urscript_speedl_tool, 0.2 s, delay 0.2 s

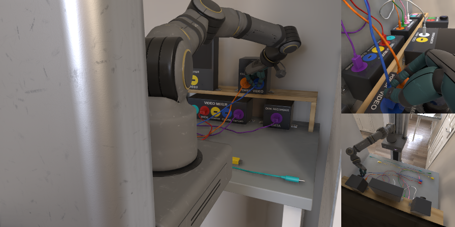R 297 191 1011, 30 77 56, -89 1 46, 0, tips 15 31 104, 13 49 106, 5 37 54. Base. Camera 363, -1 28 96, 100 3 0

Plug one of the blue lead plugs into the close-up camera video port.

speedl(in_tool([0.010, 0.000, -0.005, 0.00, 0.00, 0.00]), a=5)
rq_move(255)
set_thumb([0.000, 0.000, 0.000])
set_index([0.000, 0.000, 0.000])
set_middle([0.000, 0.000, 0.000])
set_base([-0.002, 0.000, 0.00])
